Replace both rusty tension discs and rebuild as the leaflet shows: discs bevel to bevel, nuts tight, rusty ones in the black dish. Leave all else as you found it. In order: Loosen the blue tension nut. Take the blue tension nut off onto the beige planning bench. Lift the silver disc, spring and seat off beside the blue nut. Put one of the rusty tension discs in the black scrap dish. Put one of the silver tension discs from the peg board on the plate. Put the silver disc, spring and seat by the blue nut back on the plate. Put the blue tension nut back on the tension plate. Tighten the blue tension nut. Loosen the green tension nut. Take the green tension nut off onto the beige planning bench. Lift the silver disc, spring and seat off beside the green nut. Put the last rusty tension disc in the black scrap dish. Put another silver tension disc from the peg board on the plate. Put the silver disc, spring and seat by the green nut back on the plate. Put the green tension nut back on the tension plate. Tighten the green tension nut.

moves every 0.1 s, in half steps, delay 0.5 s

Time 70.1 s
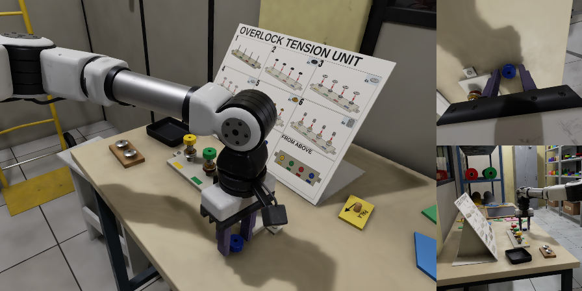C532 R512598334500600500422500437040e427535365

R542506577502474501500
R530526557502480501500
R517530530501486498500
R506522512
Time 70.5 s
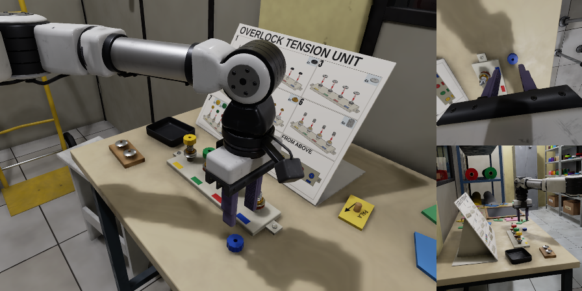C532 R515583339500600500431500427040e429528365

R502510504
hold
hold
hold
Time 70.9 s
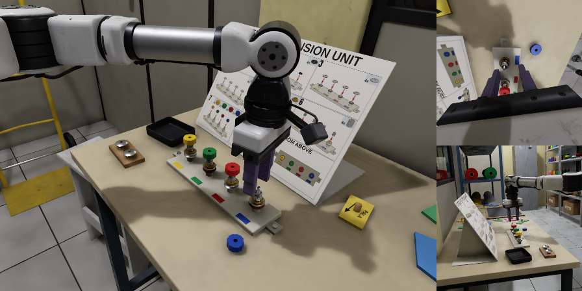C532 R522584352499600500444500417040e433528364

R501516498
R501530498
R501540498
R501536498
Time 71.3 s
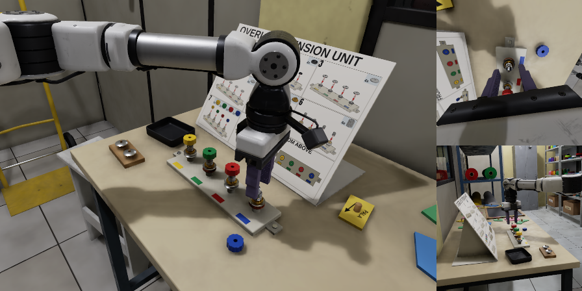C532 R523586353500600500445500416040e433529364

R498522499
R500508500
R500500500
hold
hold
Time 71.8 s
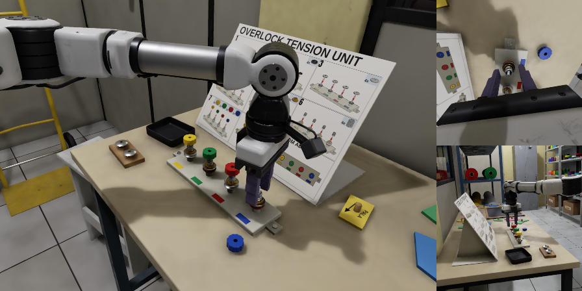C532 R523592353500600500445500416040e433532364

R500500500500500500485
hold
hold
hold
hold
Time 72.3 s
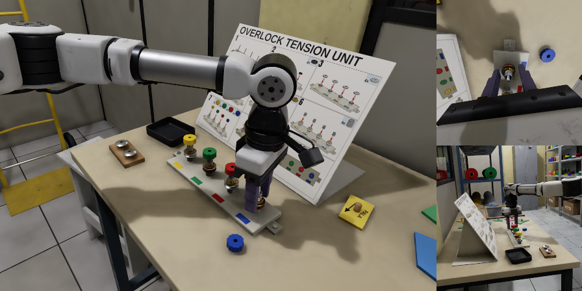C532 R523594352500600500445500416040e433532364

hold
R498496499
R500490500
R500484500
R500478500
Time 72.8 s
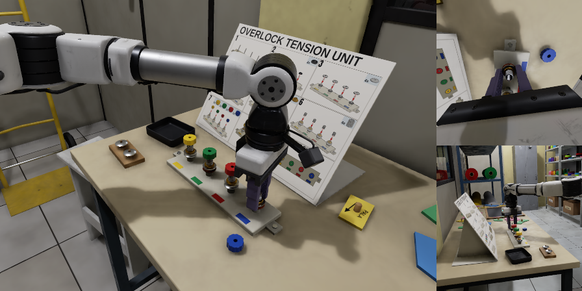C532 R523594353500600500445501416029e433532364

R500480500
hold
hold
hold
R500488500
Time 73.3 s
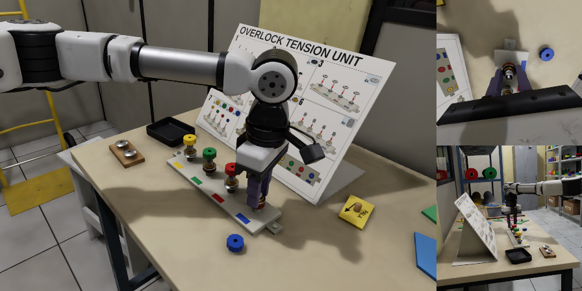C532 R523591353500600500445500416029e433531364

R500474500
R500460500
R498458499
R486464495499502502500
R470472490499506502500e477498508
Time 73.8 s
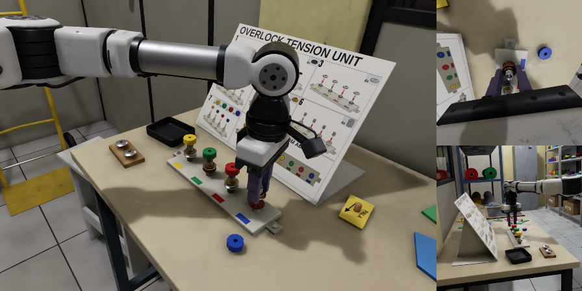C532 R523590353500600500445500416029e433530364

R447482480500510500500e455504514
R429494472500514500500e434504518
R426520472500514500500
R438542476499514502500
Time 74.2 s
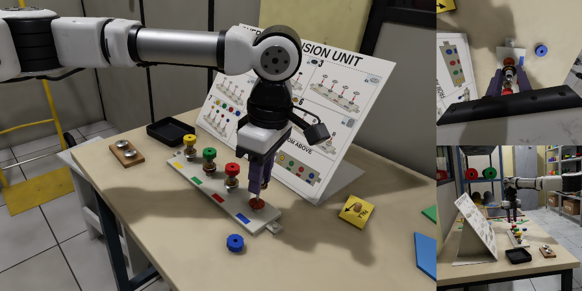C532 R523582352500600500445500416029e432526364

R456566482499514502500
R471578488499514502500
R485572494500512500500
R492558497500510500500
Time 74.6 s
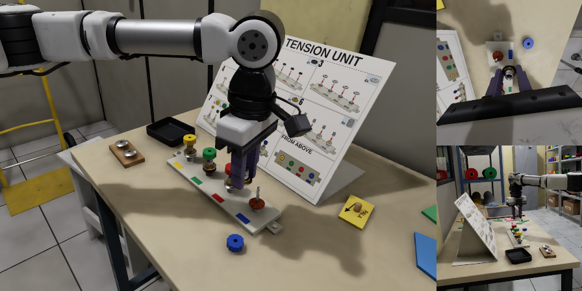C532 R511580348501600501439501421029e421527367

R497544500
R500536500
R500522500
hold
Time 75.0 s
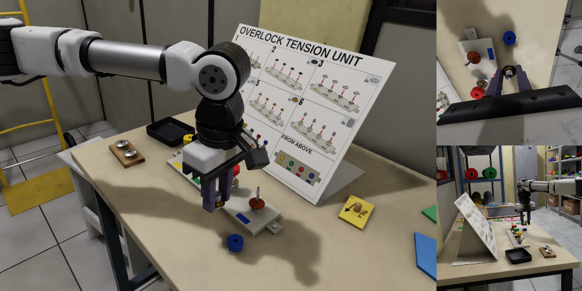C532 R503593345499600500432500427029e415534368

hold
hold
R500500500500500500511
hold
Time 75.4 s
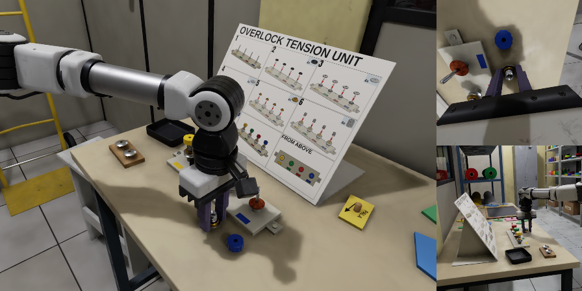C532 R503602345500600500429500429029e415537367

hold
hold
hold
hold
R500488500
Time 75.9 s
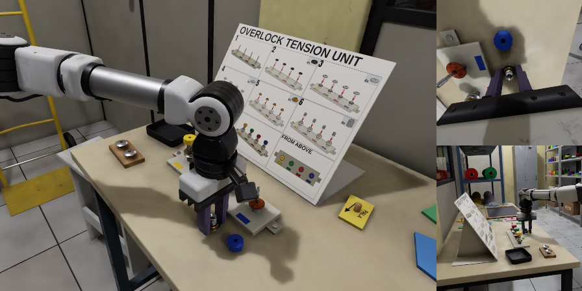C532 R503602345500600500429500429030e415537367

R500476500
R500462500
R502452501
R508436503500494500500
R518426506500488500500
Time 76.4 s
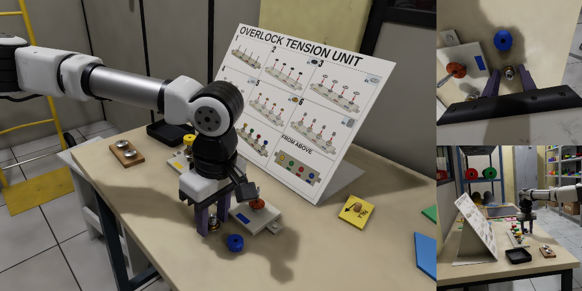C532 R503602345500600500429500429040e415537367

R536430515500486500500
R556448525500484500500
R574478531500484500500
R580504533500484500500
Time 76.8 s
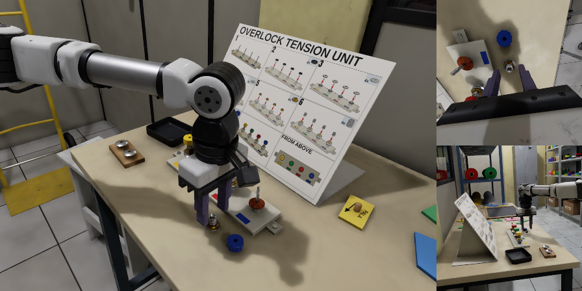C532 R503592345500600500430500428040e415532368

R565530526500486500500
R542548517500488500500e538526486
R520554507501492498500e516532492
R508550503e504530495
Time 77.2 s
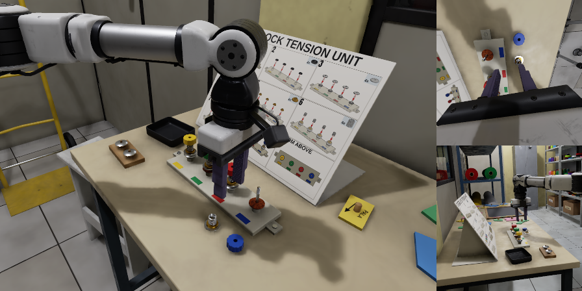C532 R513581349500600500438500421040e424527367

R502540501
R500532500
R498520499
hold
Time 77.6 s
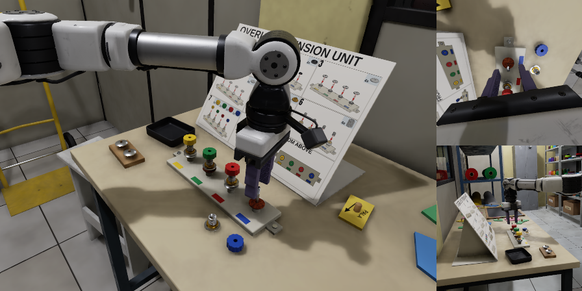C532 R523589353499600500445499416040e433531364

hold
hold
R499500502500500500485
hold
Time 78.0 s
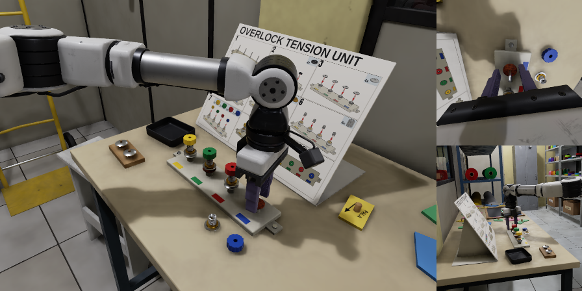C532 R523596353500600500445500416040e433534363

R500500500
hold
hold
hold
R502496501
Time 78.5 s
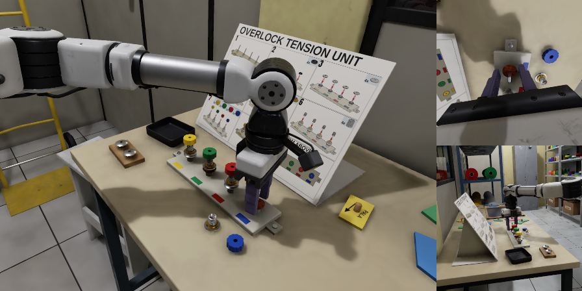C532 R523596353500600500445500416040e433534363

R502490501
R502484501
R500478500
R500480500
hold
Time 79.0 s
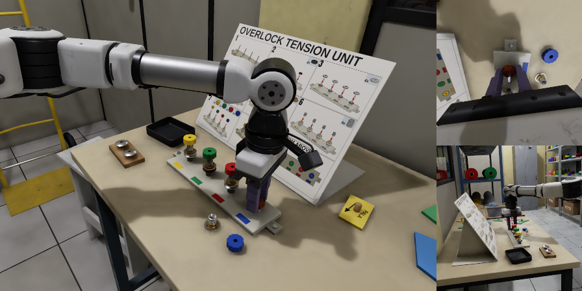C532 R523596353500600500445500416029e433534363

hold
hold
R500484500
R500468500
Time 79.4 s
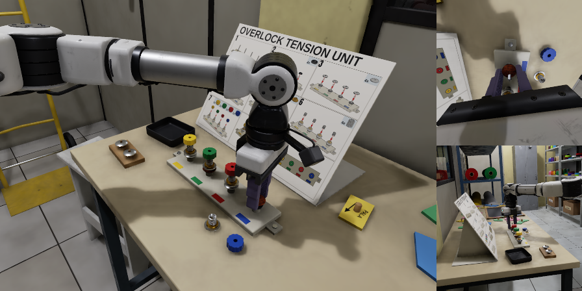C532 R523592353500600500445500416029e433532364

R502456501
R499454504
R488460519
R474468535
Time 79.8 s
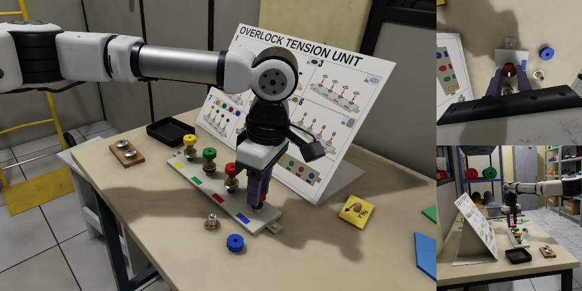C532 R523591353500600500445500416029e433532364

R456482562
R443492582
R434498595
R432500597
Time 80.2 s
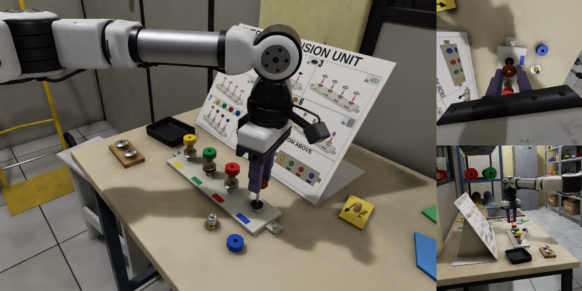C532 R522582354500600500445500416029e432527364

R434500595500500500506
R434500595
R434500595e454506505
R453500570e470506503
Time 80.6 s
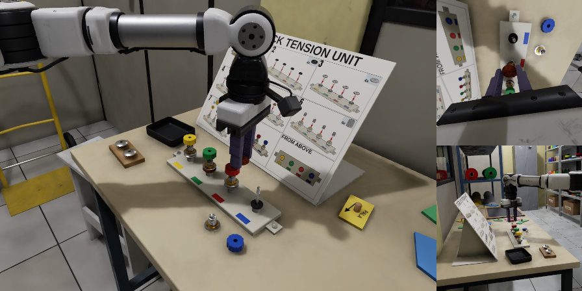C532 R512580369500600500445500416029e421526367

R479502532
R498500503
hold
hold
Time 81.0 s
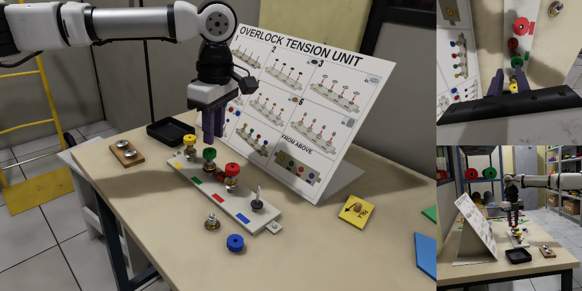C532 R499580389500600500445500416025e410525369

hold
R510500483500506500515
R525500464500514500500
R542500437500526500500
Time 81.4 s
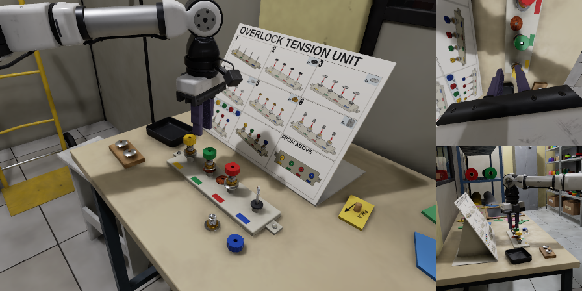C532 R496580393500600500445500416025e408526369

R552504421500532500500
R548514426500532500500
R536526445500524500500
R520540470500514500500
R507550490
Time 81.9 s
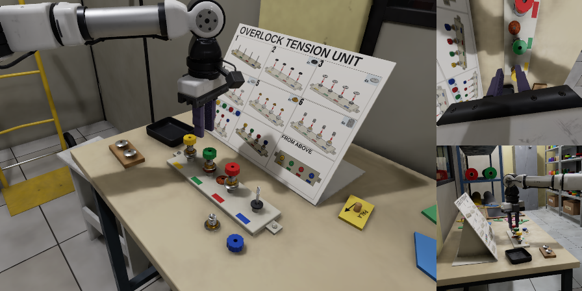C532 R499580388500600500440500420039e411526369

R500554500
R500552500
R500546500
R500540500
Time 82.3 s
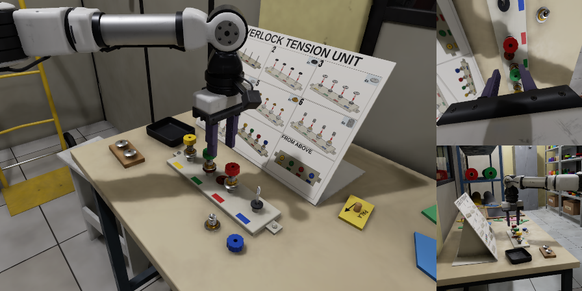C532 R507583375500600500426500433040e417528368

R500524500
hold
hold
hold
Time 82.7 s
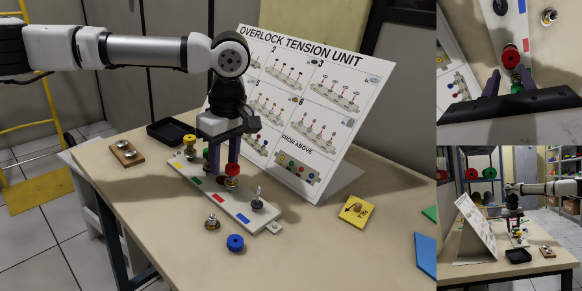C532 R508594374500600500425500434040e417533368

R500502500
R500506500
R500508500
R500510500
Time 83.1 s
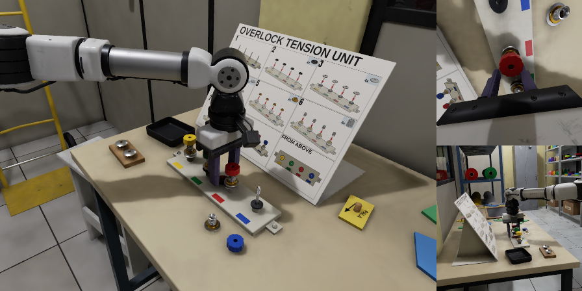C532 R508598374500600500425500434040e417534367

R500510500
R500500500
hold
hold
hold
